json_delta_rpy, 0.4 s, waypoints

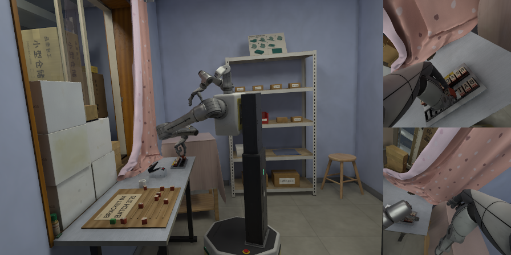R 407 -242 483, 0 0 -100, 100 0 0, 104, tips 9 -10 133, 25 112 135, 7 113 135, -11 113 131. L 495 -85 75, -23 -4 -97, -92 -32 23, 7, tips 16 -35 134, 16 -68 135, 7 -49 68, -12 -47 60. Base. Camera -474 1725 598, 43 -89 -14, -90 -42 -7

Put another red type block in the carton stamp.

{"right": {"thumb": {"thumb_x": 0.0, "thumb_y": 0.1, "thumb_z": 0.0}}, "left": {"position": {"x": -0.1, "y": -0.5, "z": -6.0}, "rotation": {"roll": -0.7, "pitch": -0.7, "yaw": -0.5}, "grip": 0.00, "thumb": {"thumb_x": -2.0, "thumb_y": -18.1, "thumb_z": -6.2}, "index": {"index_x": 3.1, "index_y": 18.1, "index_z": -6.9}, "middle": {"middle_x": -0.1, "middle_y": 0.2, "middle_z": 0.0}, "ring": {"ring_x": 0.0, "ring_y": -0.1, "ring_z": 0.0}}, "base": {"forward": 0.1, "left": 0.0, "turn_left": 0.0}}
